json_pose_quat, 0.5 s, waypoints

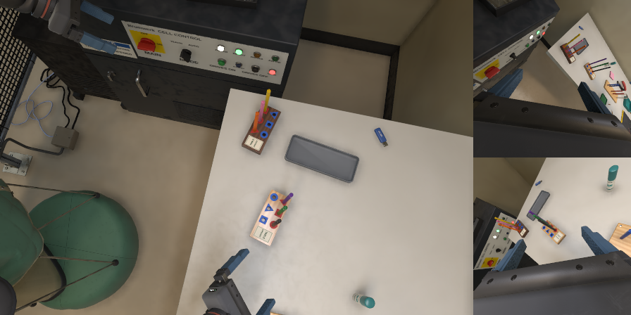R 549 -552 1082, 76 8 -64, -18 -92 -34, 110. L 641 74 1123, 52 -53 -66, -38 -84 38, 110. Camera 551 -482 1865, 16 19 -97, 77 -64 1
{"right": {"position": [0.549, -0.552, 1.082], "rotation": [0.118, -0.893, 0.155, -0.405], "gripper": 0.110}, "left": {"position": [0.641, 0.074, 1.123], "rotation": [0.251, 0.904, -0.120, 0.323], "gripper": 0.110}}

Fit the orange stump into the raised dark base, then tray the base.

{"left": {"position": [0.683, -0.034, 1.142], "rotation": [0.161, 0.935, -0.025, 0.315]}}
